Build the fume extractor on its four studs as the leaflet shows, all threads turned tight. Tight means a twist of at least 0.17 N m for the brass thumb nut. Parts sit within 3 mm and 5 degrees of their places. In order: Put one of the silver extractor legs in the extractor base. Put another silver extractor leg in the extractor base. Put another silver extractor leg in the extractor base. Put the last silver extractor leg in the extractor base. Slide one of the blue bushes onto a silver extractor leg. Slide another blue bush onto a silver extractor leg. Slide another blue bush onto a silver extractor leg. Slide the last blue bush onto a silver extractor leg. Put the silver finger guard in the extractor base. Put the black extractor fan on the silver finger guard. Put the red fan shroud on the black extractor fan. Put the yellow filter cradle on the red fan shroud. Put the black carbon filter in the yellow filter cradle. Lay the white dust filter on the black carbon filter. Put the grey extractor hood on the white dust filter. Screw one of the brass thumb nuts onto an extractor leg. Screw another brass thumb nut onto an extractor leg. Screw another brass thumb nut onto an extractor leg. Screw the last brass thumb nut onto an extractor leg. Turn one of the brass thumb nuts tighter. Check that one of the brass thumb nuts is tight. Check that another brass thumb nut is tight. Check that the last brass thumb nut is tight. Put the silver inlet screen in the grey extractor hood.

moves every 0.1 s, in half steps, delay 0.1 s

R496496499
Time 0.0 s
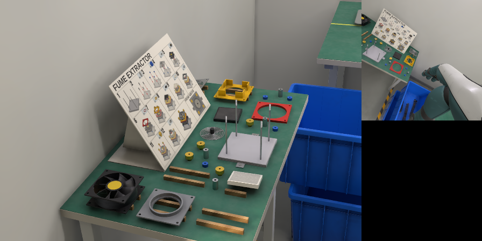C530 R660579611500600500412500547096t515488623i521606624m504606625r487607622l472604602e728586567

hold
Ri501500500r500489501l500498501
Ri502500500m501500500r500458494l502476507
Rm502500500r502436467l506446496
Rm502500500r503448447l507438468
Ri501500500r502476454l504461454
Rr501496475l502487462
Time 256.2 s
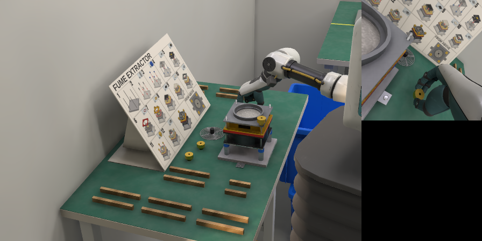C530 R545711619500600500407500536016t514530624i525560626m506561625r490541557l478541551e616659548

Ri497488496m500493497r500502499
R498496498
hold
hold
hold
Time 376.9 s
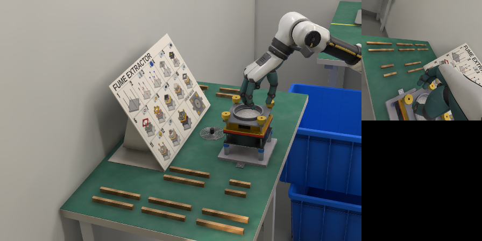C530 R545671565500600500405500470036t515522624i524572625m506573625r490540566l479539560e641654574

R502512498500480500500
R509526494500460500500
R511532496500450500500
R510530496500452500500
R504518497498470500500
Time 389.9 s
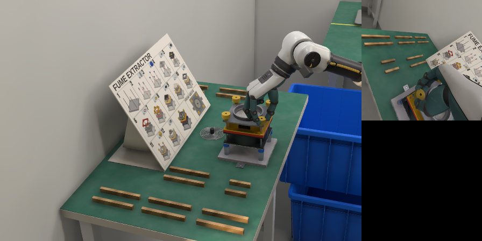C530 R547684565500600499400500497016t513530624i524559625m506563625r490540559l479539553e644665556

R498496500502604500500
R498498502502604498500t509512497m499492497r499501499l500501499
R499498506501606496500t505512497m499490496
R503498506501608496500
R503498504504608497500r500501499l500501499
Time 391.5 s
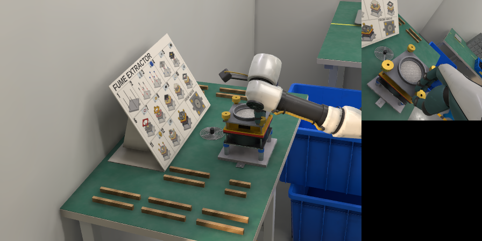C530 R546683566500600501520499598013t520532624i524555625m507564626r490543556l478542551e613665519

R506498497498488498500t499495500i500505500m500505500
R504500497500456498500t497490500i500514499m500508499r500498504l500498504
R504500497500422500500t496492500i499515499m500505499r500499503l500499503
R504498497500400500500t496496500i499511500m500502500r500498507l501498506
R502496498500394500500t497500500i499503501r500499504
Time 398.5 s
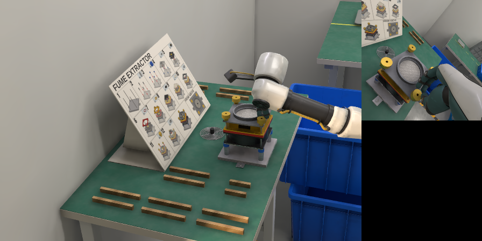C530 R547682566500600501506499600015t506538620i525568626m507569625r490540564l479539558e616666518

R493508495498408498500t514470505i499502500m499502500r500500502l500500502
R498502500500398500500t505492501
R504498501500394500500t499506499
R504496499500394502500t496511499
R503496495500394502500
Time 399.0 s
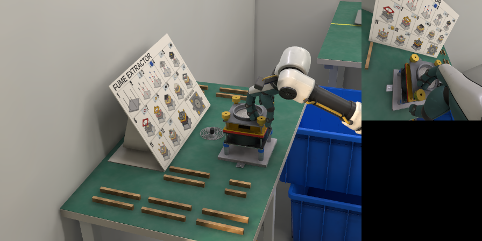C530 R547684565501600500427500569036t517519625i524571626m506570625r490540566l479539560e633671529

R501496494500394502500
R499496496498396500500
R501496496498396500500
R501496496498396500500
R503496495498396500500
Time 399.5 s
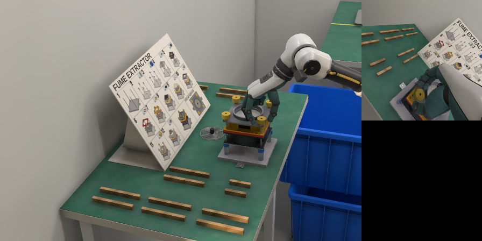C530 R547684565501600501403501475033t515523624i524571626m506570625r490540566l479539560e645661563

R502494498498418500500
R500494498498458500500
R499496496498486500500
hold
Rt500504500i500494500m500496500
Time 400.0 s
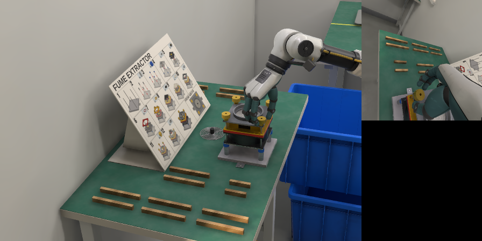C530 R547683565500600500414500449033t515523624i524571626m506570625r490540566l479539560e643654573

hold
Ri500494500m500496500
Rt500504500i500494500m500496500
Rt500504500i500494500m500496500
Rt500504500i500494500m500496500
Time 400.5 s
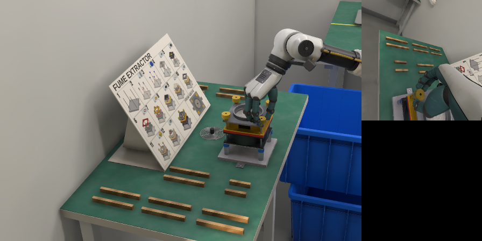C530 R547684565500600500414500449021t515528624i524562626m506564625r490540566l479539560e643654573

Rt500499500i500499499m500496500
Rt500501500i500497499m501500500
Rt501512497i499493498m500496498r500500499l500500499
Rt502523493i498488496m500492496r500500497l500500497
Rm499491496
Rt502522493i497488496m500490496r500500497l501500497
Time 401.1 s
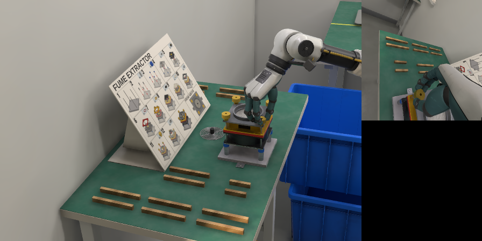C530 R547684565500600500414500449016t516530624i524559625m506562625r490540564l479539557e644654573

Rr500500497l501501498
Rm500490496r500500497l501501498
R498498498500522500500r500500497l500500498
R498498498502560500500r500500497l500500498
R498496498502572500500t502526490i498486495m499489495l500500498
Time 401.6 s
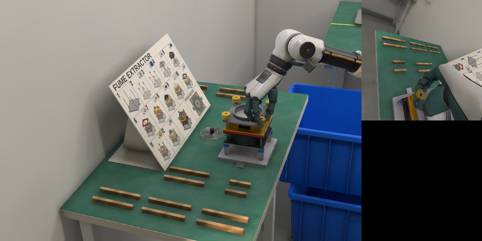C530 R547684564500600500406500465015t515530624i524559626m506562625r490540560l479540554e645657570

R498496500500546500500t504529488i498486494m499487494r500501497l500501498
R498496502500516502500m499486494l500501498
Ri497489495m499485493
R498496502502502500500t508528489r499501499l500501499
hold
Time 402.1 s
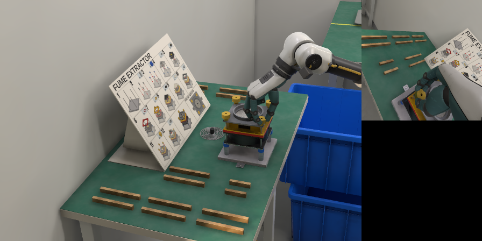C530 R547684564500600499401500485014t512531624i524557625m507563625r490541557l478541552e646661564

hold
R496496503502526500500t508528489r500502499
R496496503502552500500
R496496503502566500500
R497496505502568500500t511528489m499483492
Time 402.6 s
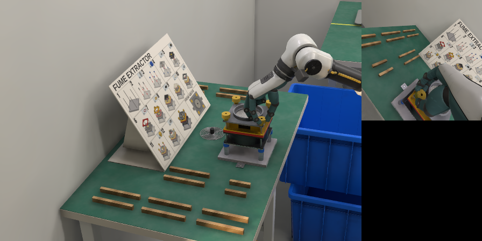C530 R547684564500600499401500513013t510531624i524555624m507564625r490543556l478542551e643666552

R497496505502566500500
R499496504502566500500t515528489m499482492
R499496504502568500500
R499496504502568500500t519528488i497492497m498481491
R501496508502568498500t512527489i498494498
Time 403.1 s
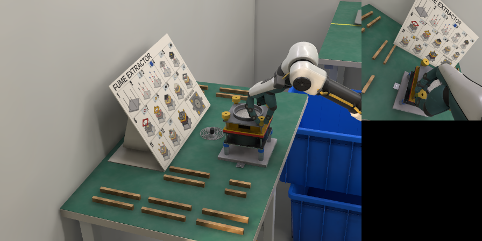C530 R546684564499600499424500564003t522539622i523550623m507564625r490543556l478542551e634671530

R506496509502564498500t500519492i499494499m498478490
R511498504502542498500t495515494i498489496m498486494
Ri497487495m497487495
Rt493513494i497486494m495487495
hold
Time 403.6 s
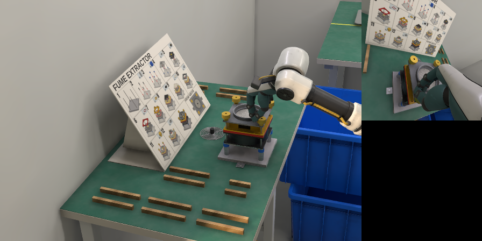C530 R545683565499600500446500584000t525549619i524555625m507560625r490543556l478542551e628670523

Rt494513494i497484493m498485493
R514496498t496512494i495484493m499485493
R514488498t494502499i496492496m500492496r500499502l500500501
R511478496t491485504i497505499m500504499r500498506l501499503
R510474496t489475505i497514500m500511499r500496507l501498507
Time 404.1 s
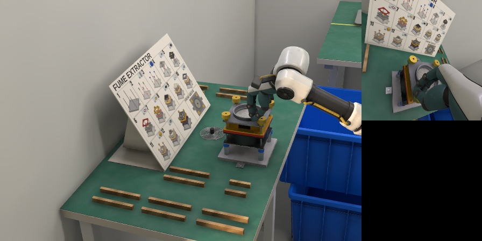C530 R546682565500600500446500584000t527547619i525556625m507561626r490542558l478542552e628670523

R508476497t489474505m499511500r500498507l501498506
R504486497t493483503i500512501m500509501
Rt498494501i500505500m500503501r500501503l500499502
Rt499499500
hold
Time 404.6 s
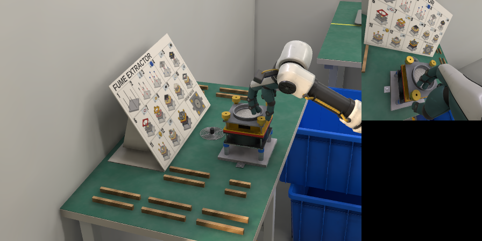C530 R547679565500600500446500584034t515522625i524571626m507572626r490540566l479539559e626670523

Rt500501500m500499500l500500501
R494486499500492500500t500499500i500501500m500501500
R483472505500478500500
R471468511500462500500i500501500
R464476513500452500500
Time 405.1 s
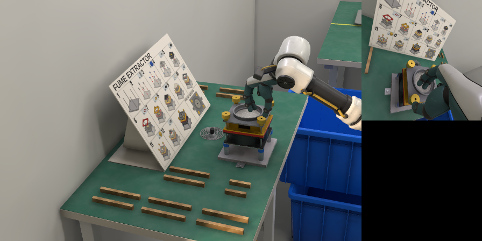C530 R543676566500600500434500575036t515521624i524572626m507573626r490540566l479539560e624669528

R460486513500448500500
R458490514500446502500
R460494513500444502500
R460498513500446500500
R460502513500446500500
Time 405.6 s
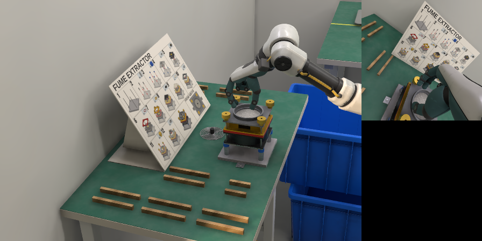C530 R533674571501600500407501536036t515521624i524572626m507573626r490540566l479539560e622665546

R458508514498446502500
R460514513498446502500
R462522513498448500500
R471518509500462502500
R486508502500482502500
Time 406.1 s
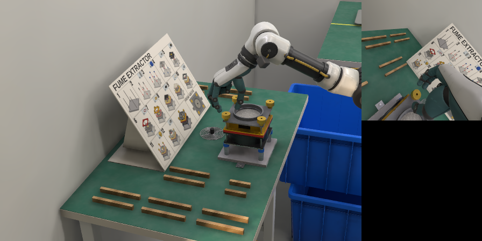C530 R522679574500600500400500492036t515521624i524572626m507573626r490540566l479539560e617658557

hold
hold
hold
hold
hold
R502508498
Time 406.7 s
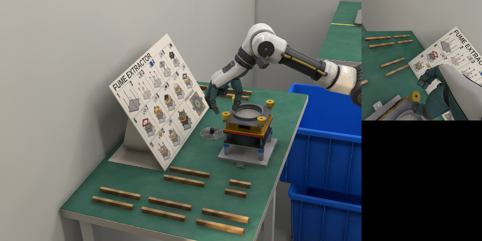C530 R522679574500600500400500491036t515521624i524572626m507573626r490540566l479539560e617658557

R504518497
R504520497
R504516497
R502508498
hold
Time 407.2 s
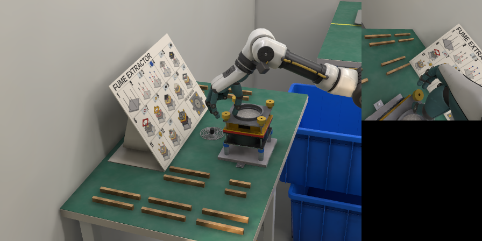C530 R523683574500600500400500491036t515521624i524572626m507573626r490540566l479539560e619659556

hold
R502496498
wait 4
R504496497
hold
hold
hold
Rt500504499i500498499m500498499
Rt501510498i500495499m500495498r500500498l500500498
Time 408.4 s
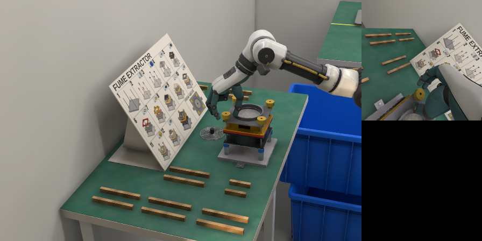C530 R523684574500600500400500491035t515522624i524572625m507572626r490540566l479539560e619659557

Rt500505500i500495500m500494500r500499500l501500500
hold
Rt499500501i500497501m500497501r500500501l500500501
Rt500502500i500495500m500495500
Rt500504500i500495500m500495500
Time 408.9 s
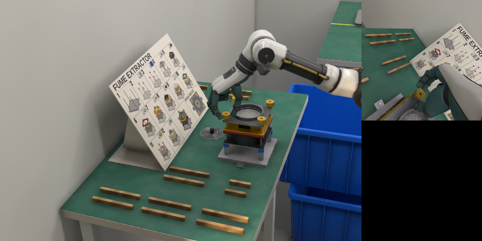C530 R523684574500600500400500491023t515528624i524565626m507566625r490540566l479539560e619659557

Rt500504500i500494500m500495500
Rt500499500i500499500m500499500
Rt501510497i499495498m499494497r500500499l500500499
Rt502522493i498490496m499489495r500500497l501500497
Rt503529489i498486495m499486493
Rt502520493i498490497m500490496r500500497
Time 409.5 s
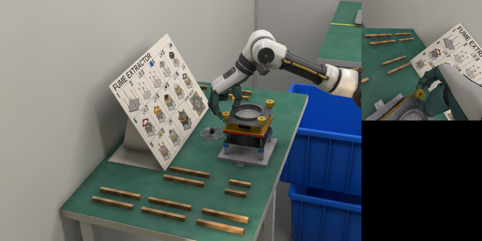C530 R523684574500600500400500491016t515531624i524561625m506563625r490540564l479539558e619659557

Rt502519494r500500497l501501497
R500496498500524500500i498491497m500489496
R500496500500564500500r500500497
R500496500500572500500t504522492i498489496m499488495r500500497l500500498
R500496500502544500500t506525491i498488496m499486494l500500498
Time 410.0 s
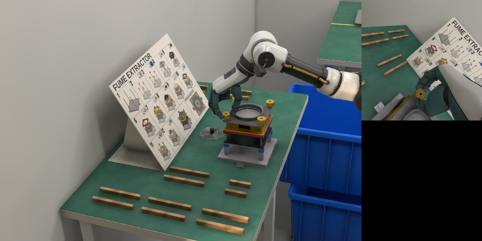C530 R523684574500600499403500523016t512531624i524560625m506563626r490540560l479540554e618662549

Rt508528489i497487495m499484493r500501497l500500498
Rl500501498
hold
R502496502502506500500t505525490i498490496m499487494r499501499
R502496502502542500500t504521492i499492497m499488495l500501499
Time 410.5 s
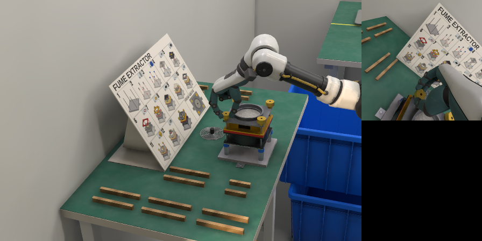C530 R522684574500600500404500529015t514531624i523559625m506563626r491541557l479541552e617663546

R501496504500582500500t504518494i499493498m500490496r499502499
R501496504500604500500t505516495i499495498m500490496
R502496502502608500500t506515496i498496499
R502496502502608498500t508514496
R502496502502610498500t511514496m499491496
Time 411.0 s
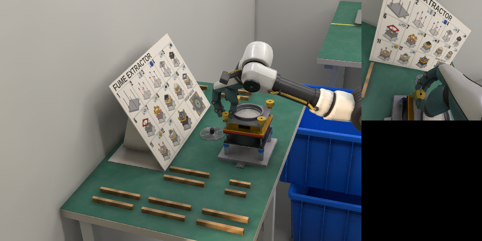C530 R523684575500600499451500587015t510531624i524561625m506562625r490543556l478542551e606661530

R500496498502608500500m500494498
R497496496502608500500t513513497i498492497m500499500
R493496497500608500500i499492497m500501501
R492496499500602500500
R496496501500566500500m500498499
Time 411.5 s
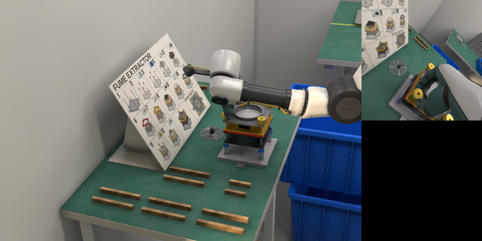C530 R523684575500600500542500591015t510531624i524561625m506560625r490543556l478542551e586645529

R498494502500528500500
Rt508513496i498493498
hold
R502496500
Rt503507498i499497499m500498499
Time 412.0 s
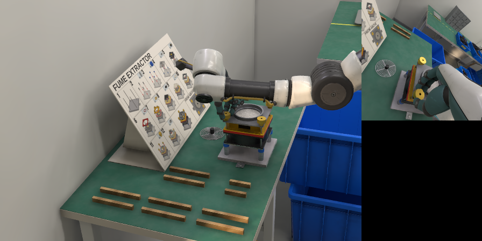C530 R523684575500600501560500580017t515529624i524561625m506561625r490543556l478542551e584642529

Rt499500500i501500500m499500500
R502496500498498500500t500498500i500502500m500502500
R502496500498496500500t500496500i500504500m500505500
R502498498500474500500t501494500i500509500m501509500r500499502l500499501
R501498496500438500500t501494500r501497503l501497503
R501498494500408500500t500497500i500505500r500498506l501498505
R501496496500396500500t499500500m500501500r500499504
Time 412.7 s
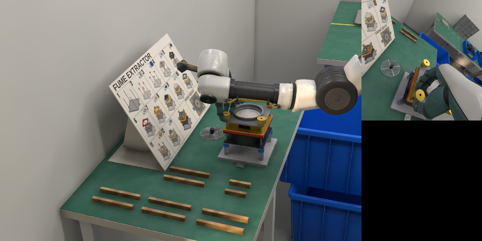C530 R522684575500600500534500594033t515522624i524570625m506570625r490541558l479540553e592651528

R504496497500394500500t500501500r500500503l500500502
R504496497500394500500r500500502l500500503
R502496498500392500500t500501500r500500502
R502496498500392502500r500500502l500500503
R502496498500392502500r500500502
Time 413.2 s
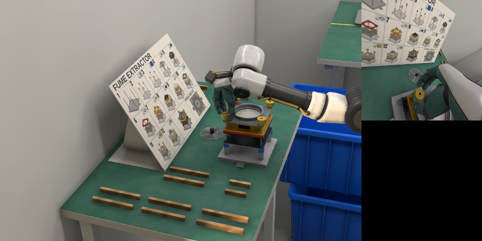C530 R522683575501600500443501582032t515523624i524570625m506571625r490540563l478539558e610663534

R501498496500392500500r500500502
R501496496500392500500r500500502l501500501
R504496497498392500500
R504496497498416500500
R502496498498458500500
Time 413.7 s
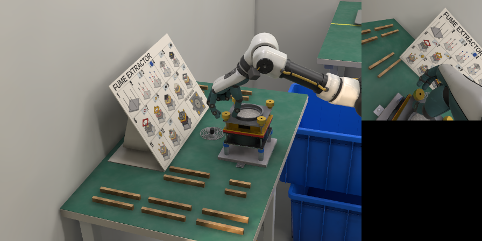C530 R523683575500600501400500496032t515523624i524570625m506571625r490540566l479539560e619660555

R502496498498488500500
hold
Rt500505500i500495500m500495500
hold
Rt500505500i500495500m500495500
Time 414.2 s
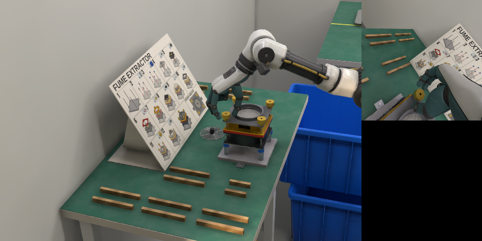C530 R523683574500600500400500491025t515527624i524567625m506567625r490540566l479539560e619659557

Rt500504500i500494500m500495500
Rt500504500i500495500m500495500
Rt500504500i500494500m500495500
Rt500506499i499497499m500498499
Rt502517494i498492497m500493496r500500497l500500498
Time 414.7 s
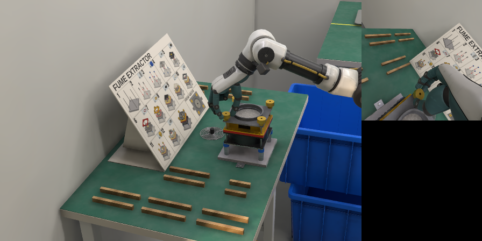C530 R523683575500600500400500491018t515530625i524562626m506563626r490540566l479539560e619659557

R502498498t503527489i497488495m499488494
Rt503528488i497486495m499487494r500500497l501500497
Rt504528489i497485495m499486494r500500497l501500497
Rr500500497
R500496498502524500500r500500497l500500498
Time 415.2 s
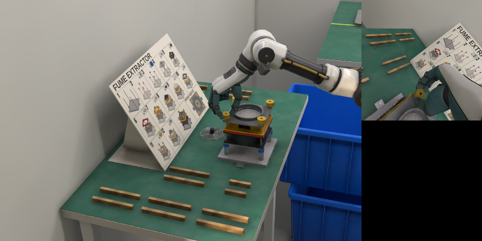C530 R523684574500600500400500491015t514532624i523561625m505562625r490540561l479539556e619659557

R500496498502564500500r500500497l500500498
R500496498500572500500
R500496500500544500500t508528488r500501497l500501498
hold
Rt512529489m500485494l500501498
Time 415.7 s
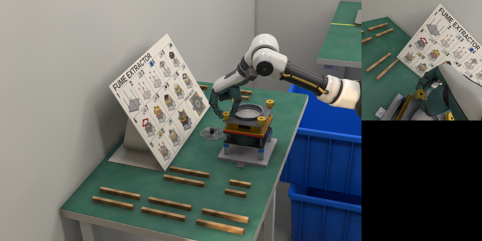C530 R523684574500600499404500529015t509531624i523560625m505563625r490541558l479540553e618663547

hold
R502496500502504500500t513529488r499501499l500501499
R500496500502526500500
R500496500502550500500
R500496500500562500500t513530488r500502499
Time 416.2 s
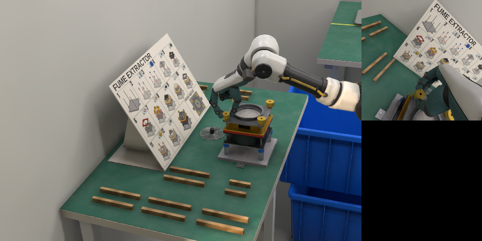C530 R522683574500600499410500544014t513531624i523559625m506563626r490542556l478541551e616663542

R503498504502566500500
R503498506502566500500t509529488i498490496m499483492
R503496504502566498500
R503496506502568498500
R503496506502568498500t514529488
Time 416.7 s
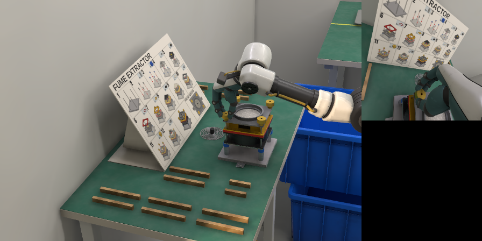C530 R521684574500600499448500585011t517534623i523555624m505564626r490543556l478541551e607662531

R507496507502568498500t505527489i498492497m500480491
R513496506502562498500t497518492m500479490
R514496498500540498500t494513494i499491496m500486494
R513498492500518498500i499489496
Rt493511495m499487494
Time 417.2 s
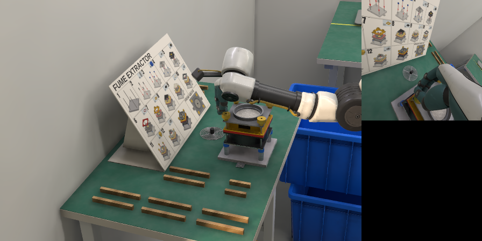C530 R521683576499600500487500599000t526550618i523555624m506559625r490543556l478541551e600657528

R513498492
Rt493512495i497487495m499486494
R513492492t493508496i497489495m500488494r500500501
R511484492t492494502i499499498m501498498r500499502l500500502
R509476492t490477506i501511500m501509500r500498505l501498507
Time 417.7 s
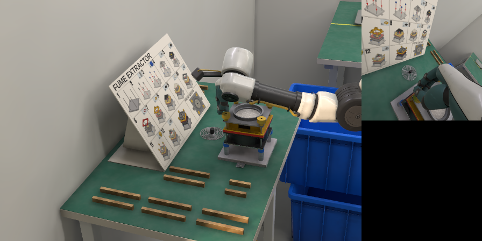C530 R522683576500600500488500599000t528550618i523557625m506559625r490543557l478541552e600657528

R509472492t489472506i501514501m500512500r500498509l500499505
R505482493t491477504r500498507l500499503
R500494498t496489501l500500502
Ri500502500r500500502
R498498500
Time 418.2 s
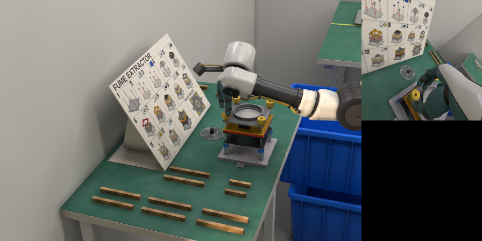C530 R523679575500600500488500599033t515523624i524571626m506571625r490540565l478540558e599656528

Rr500500501l501500501
hold
hold
Rl500499501
R503496495
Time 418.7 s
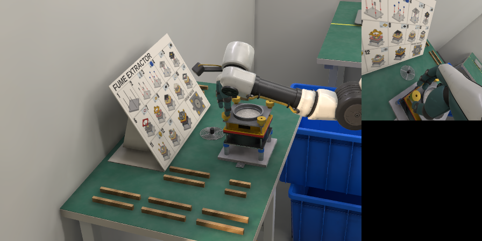C530 R522679575500600500488500599034t515522624i524571626m506571625r490540566l479539559e598656528

hold
R502496498
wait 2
R509482503500486500500t500499500i500501500m500501500
R516472509500470500500
R523478514500458500500
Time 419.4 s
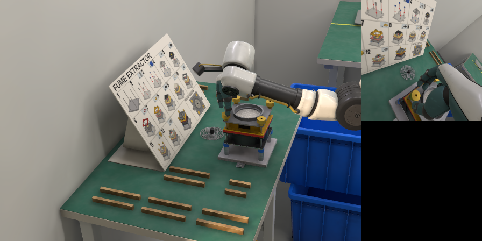C530 R524677576500600500478500598035t515522624i524572626m506572625r490540566l479539560e601658529

R527490518500450500500
R529498517500446500500
R527502518500446502500
R525504518500446502500
R527504518500446500500
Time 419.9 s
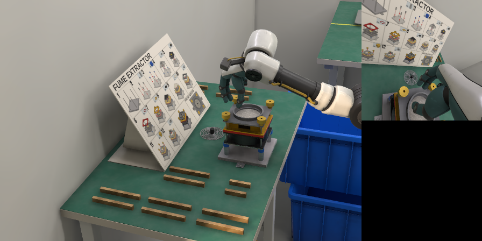C530 R530677580500600500440500580036t515522624i524572626m506572625r490540566l479539560e615663541

R527506518500446500500
R525506516500450500500
R517504507500468500500
hold
hold
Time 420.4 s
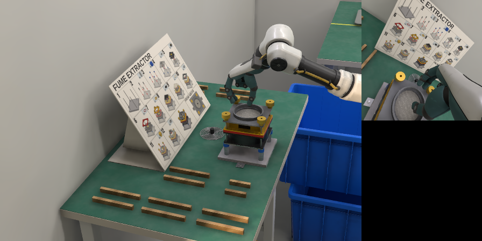C530 R535679584501600500414500551036t515521624i524572626m506572625r490540566l479539560e627663555

hold
R500496498
R500496500
hold
R498498502
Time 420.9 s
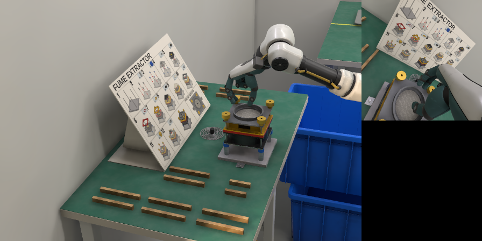C530 R535679584500600500414500551036t515521624i524572626m506572625r490540566l479539560e627663555

hold
hold
hold
B497501500
B487504500
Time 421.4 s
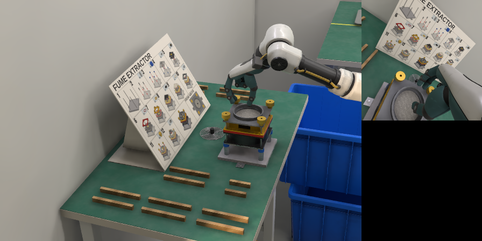C530 R535679585500600500414500551036t515521624i524572626m506572625r490540566l479539560e628662555

B476508500
B473509500
B482506500
hold
hold
